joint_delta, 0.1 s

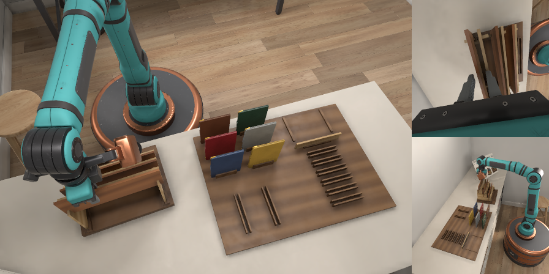R joints 26 4 88 0 88 -108, 633 -285 212, 0 -1 -100, -99 15 0, 26. Base. Camera 998 -154 930, -45 23 -86, 47 88 -1

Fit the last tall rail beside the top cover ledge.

R500499501500500500500 B500500500
